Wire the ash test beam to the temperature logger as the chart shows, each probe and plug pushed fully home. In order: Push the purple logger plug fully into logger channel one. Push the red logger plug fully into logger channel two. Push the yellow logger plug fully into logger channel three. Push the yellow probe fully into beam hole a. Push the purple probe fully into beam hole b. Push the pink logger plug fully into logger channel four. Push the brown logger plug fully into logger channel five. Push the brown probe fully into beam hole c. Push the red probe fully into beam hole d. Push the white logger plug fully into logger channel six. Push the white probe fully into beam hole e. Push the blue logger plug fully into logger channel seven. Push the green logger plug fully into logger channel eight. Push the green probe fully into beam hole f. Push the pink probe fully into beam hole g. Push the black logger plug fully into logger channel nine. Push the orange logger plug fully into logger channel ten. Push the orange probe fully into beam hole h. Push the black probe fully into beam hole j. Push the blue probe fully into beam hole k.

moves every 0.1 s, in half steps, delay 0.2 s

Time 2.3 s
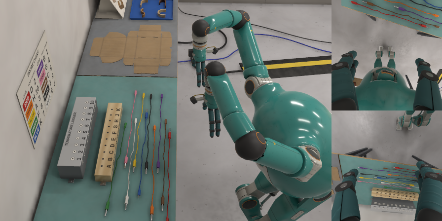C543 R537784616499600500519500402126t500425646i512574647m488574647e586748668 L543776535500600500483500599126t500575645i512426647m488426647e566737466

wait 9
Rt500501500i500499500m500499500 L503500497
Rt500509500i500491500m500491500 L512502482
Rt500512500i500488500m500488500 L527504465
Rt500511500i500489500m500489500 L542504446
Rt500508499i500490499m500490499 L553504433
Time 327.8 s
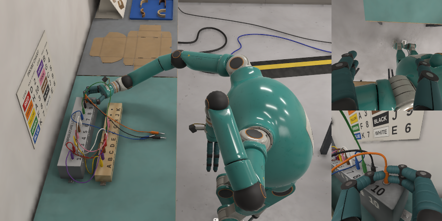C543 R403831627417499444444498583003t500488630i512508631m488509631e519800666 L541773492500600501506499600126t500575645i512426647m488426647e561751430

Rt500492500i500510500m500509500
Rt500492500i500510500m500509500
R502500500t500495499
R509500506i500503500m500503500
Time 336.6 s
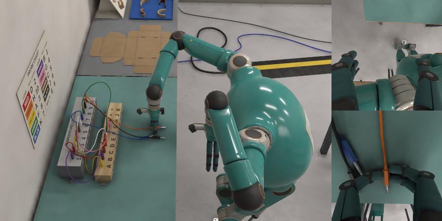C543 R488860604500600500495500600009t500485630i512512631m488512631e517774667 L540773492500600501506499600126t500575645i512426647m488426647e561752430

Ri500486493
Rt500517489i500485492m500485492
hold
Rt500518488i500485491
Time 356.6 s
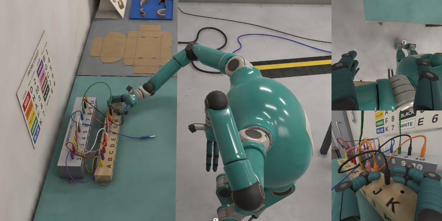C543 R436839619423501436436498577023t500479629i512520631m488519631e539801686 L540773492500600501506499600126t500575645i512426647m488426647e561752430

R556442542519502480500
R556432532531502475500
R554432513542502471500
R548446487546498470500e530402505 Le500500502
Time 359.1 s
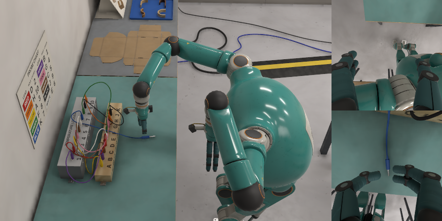C543 R475841586500600500484500599023t500479629i512520631m488519631e510772652 L540773492500600501506499600126t500575645i512426647m488426647e561752430

R501554502
R501560502500496500500e497524495
R501556502
R500544500
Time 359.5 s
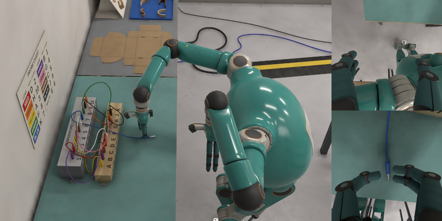C543 R475851587500600500482500598023t500479629i512520631m488519631e509777652 L540773492500600501506499600126t500575645i512426647m488426647e561752430

R500532500
R500520500
hold
hold
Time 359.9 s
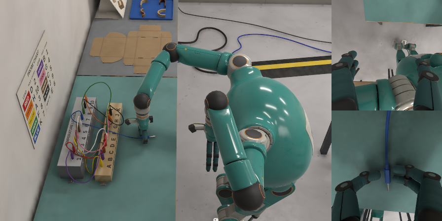C543 R475859587500600500482500598023t500479629i512520631m488519631e509781651 L540773492500600501506499600126t500575645i512426647m488426647e561752430

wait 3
Rt500505500i500495500m500495500
hold
Ri500495500m500495500
Rt500503500i500495500m500495500
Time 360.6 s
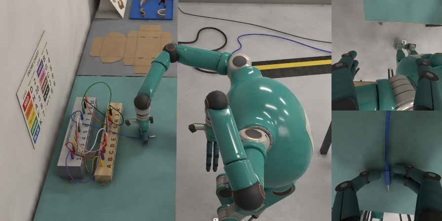C543 R475859587500600500482500598019t500482629i512518631m488517631e509781651 L540773492500600501506499600126t500575645i512426647m488426647e561752430

Rt500503500i500495500m500495500
Rt500503500i500495500m500495500
Rt500499500i500495500m500497500
Rt500502498i500497498m500497498
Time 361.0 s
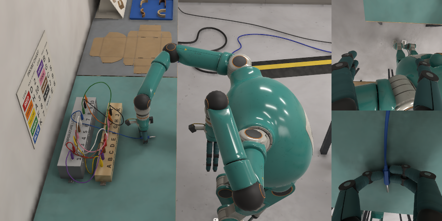C543 R475859587500600500482500598010t500485630i512512631m488512631e509781651 L540773492500600501506499600126t500575645i512426647m488426647e561752430

hold
R502500500t500505497m500497498
Rt500504498
Rt500504499i500498500
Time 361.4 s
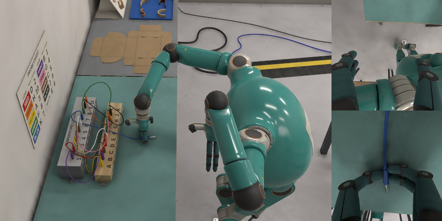C543 R475859587500600500482500598007t500485629i512510630m488510630e509781651 L540773492500600501506499600126t500575645i512426647m488426647e561752430

hold
hold
Ri500497499m500497499
R500502500
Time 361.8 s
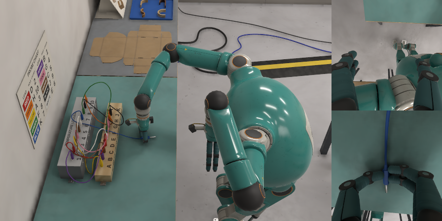C543 R475859587500600500482500598007t500486629i512510631m488510630e509781651 L540773492500600501506499600126t500575645i512426647m488426647e561752430

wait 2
Rt500504498i500496498
Rt500505497m500496498
hold
R500500500t500506497i500495498m500495499
R500492500
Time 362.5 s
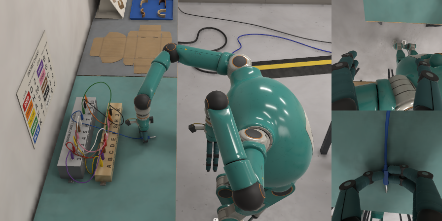C543 R475859587500600500482500598006t500487629i512510630m488510630e509781651 L540773492500600501506499600126t500575645i512426647m488426647e561752430

R500480502500498502500t500507496i500494497m500494498
R497458505497492505500
R495440511493484511500t500509495i500493496m500493496
R491428518489472518500
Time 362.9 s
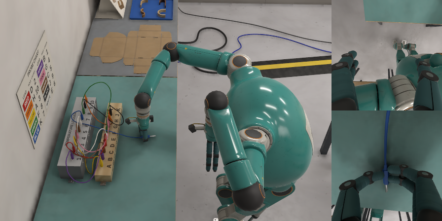C543 R475854587498600499479501598006t500487629i512510631m488509631e509778653 L540773492500600501506499600126t500575645i512426647m488426647e561752430

R486422523486460525500
R478422530484454533500t500510494i500492495m500492495
R471426534482452539500
R466428539481454543500t500511493i500491495m500491495
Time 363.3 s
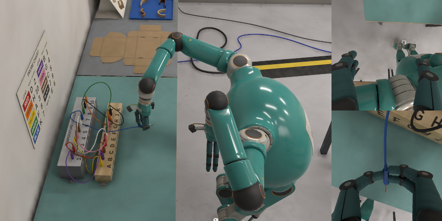C543 R472838592481597487453503588006t500487630i512510631m488509631e517771666 L540773492500600501506499600126t500575645i512426647m488426647e561752430

R463432542480458547500
R461434544478464550500e580490577
R461436544473472553500t500513492i500490494m500490494e584492570
R460444548465484551500e582506561
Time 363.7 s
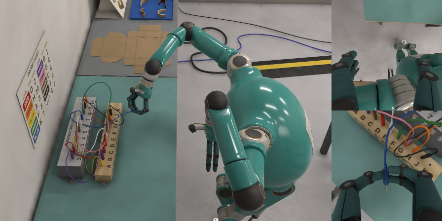C543 R463822601457583464428493569006t500487630i512510631m488509631e532768682 L540773492500600501506499600126t500575645i512426647m488426647e561752430

R460458554460494548500
R460484564453506542500t500514491i500489493m500489493
R462506571450512535500
R470526563459512525500e532550520 Le500498500
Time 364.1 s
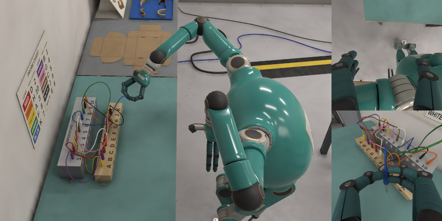C543 R454813612434549443429485569005t500487630i512510631m488509631e549771693 L540773492500600501506499600126t500575645i512426647m488426647e561752430

R476530550469512517500t500515490i500487493m500487493e518560512 Le500496500
R477532544472512514500e509554506
R474532541473512516500e498548500
R465544533475512519500t500516489i500486491m500486492
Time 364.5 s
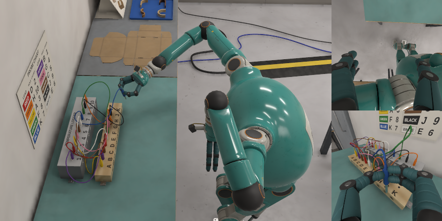C543 R448818624424523440437494578005t500487630i512510631m488509631e554781696 L540773492500600501506499600126t500575645i512426647m488426647e561752430

R456554522475510519500
R452552503482508514500t500517488i500485490m500485491
R454540485491504510500
R466526479497502505500t500518487m500485490
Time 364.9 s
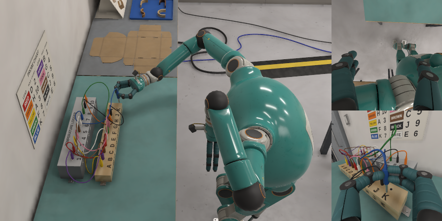C543 R439828629418503443443500582005t500487630i512509631m488509631e548795693 L540773492500600501506499600126t500575645i512426647m488426647e561752430

R477516484
R487506493t500519486i500484489m500484490
R497502497
hold
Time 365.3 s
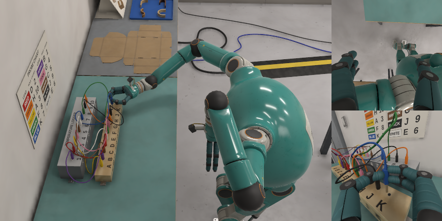C543 R434831625417500444444500583005t500487630i512510631m488509631e543801689 L540773492500600501506499600126t500575645i512426647m488426647e561751430

Rt500520485i500483488m500483489
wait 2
R497502503502500500500
R497506505
R497506505502500499500
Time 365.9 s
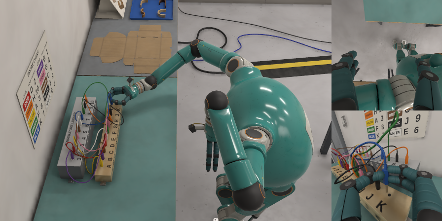C543 R434832625417500444444500583005t500487630i512510631m488509631e543801689 L540773492500600501506499600126t500575645i512426647m488426647e561751430

R500506502502500499500
R500508502502500500500
R500512500
R500514500
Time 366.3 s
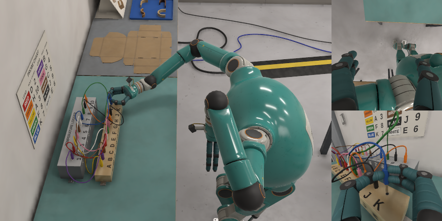C543 R433833626417501444444498583005t500487630i512510631m488509631e543801689 L540773492500600501506499600126t500575645i512426647m488426647e561751430

R500516500
R500518500
R500520500
R500522500
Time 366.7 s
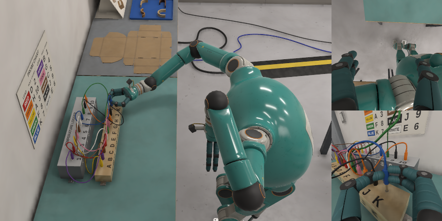C543 R433836626417501444444498583005t500488630i512510631m488509631e542803688 L540773492500600501506499600126t500575645i512426647m488426647e561751430

R500528500
R500526500
R502528500
R502532500
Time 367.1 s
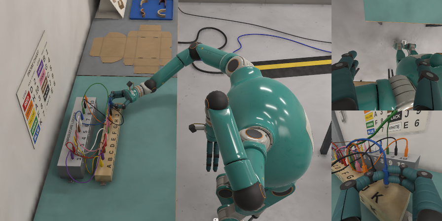C543 R433839626417500444444498583005t500488630i512510631m488510631e542805687 L540773492500600501506499600126t500575645i512426647m488426647e561751430

R501530502
R502524500
R502524500
hold
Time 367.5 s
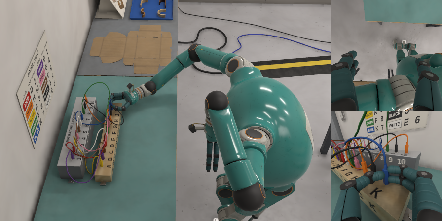C543 R433842626417500444444498583005t500487630i512510631m488509631e541806686 L541773492500600501506499600126t500575645i512426647m488426647e561751430

hold
hold
R501516502t500511493i500491495m500490495
R502510500t500501500i500499500m500499500
R502504500t500498500i500501500m500501500
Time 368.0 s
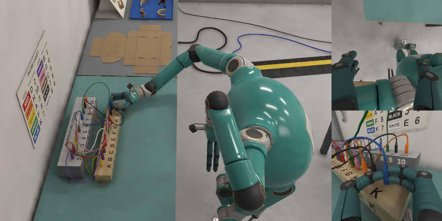C543 R433842626417500444444498583005t500488630i512510631m488510631e541806686 L541773492500600501506499600126t500575645i512426647m488426647e561752430

R500500500t500497500i500503500m500503500
Rt500496500i500504500m500504500
Rt500492499i500509499m500509499
Rt500494499
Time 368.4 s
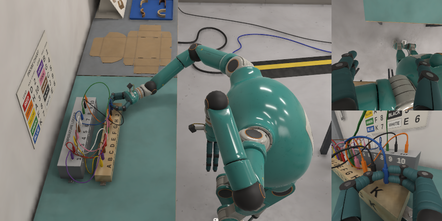C543 R433842626417501444444498583009t500485630i512511632m488511631e542806687 L540773492500600501506499600126t500575645i512426647m488426647e561752430

R501500502t500497499
R509498506
R519496513
R532488522
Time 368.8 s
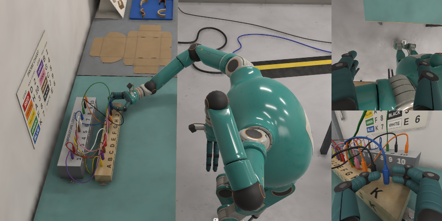C543 R433842627417501444444498583023t500479629i512519631m488519631e542805687 L540773492500600501506499600126t500575645i512426647m488426647e561751430

R544478529
R553456537
R558438543e552428539
R563422544
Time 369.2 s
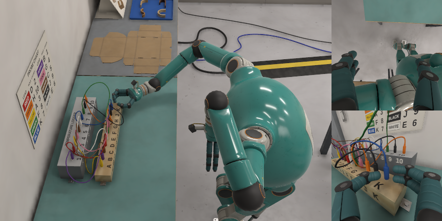C543 R441838632417501444444498583023t500480629i512520631m488519631e551799694 L540773492500600501506499600126t500575645i512426647m488426647e561752430

R565412545
R561410544
R556412540
R546430532
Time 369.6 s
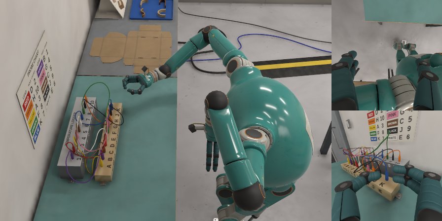C543 R455820641417501444444498583023t500480629i512520631m488519631e565779700 L540773492500600501506499600126t500575645i512426647m488426647e561751430

R534450523
R518472512
hold
hold
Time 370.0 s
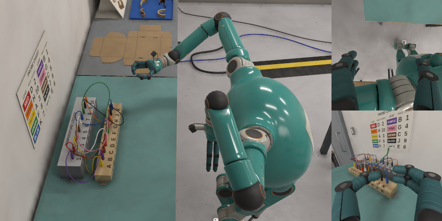C543 R464806648417501444444498583023t500480629i512520631m488519631e574766700 L540773492500600501506499600126t500575645i512426647m488426647e561751430

hold
hold
hold
R500500500
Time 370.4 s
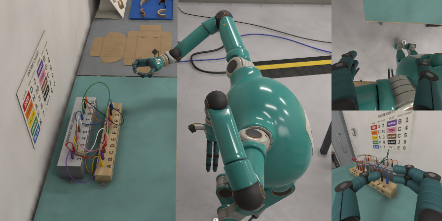C543 R465806648417501444444498583023t500480629i512520631m488519631e574766700 L540773492500600501506499600126t500575645i512426647m488426647e561751430

hold
hold
hold
hold
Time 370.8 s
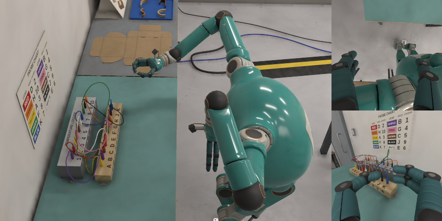C543 R465806648417501444444498583023t500480629i512520631m488519631e574766700 L540773492500600501506499600126t500575645i512426647m488426647e561751430

hold
hold
hold
hold
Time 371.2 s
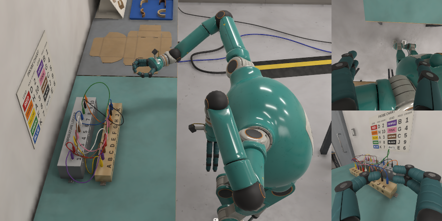C543 R465806648417501444444498583023t500480629i512520631m488519631e574766700 L540773492500600501506499600126t500575645i512426647m488426647e561751430

done
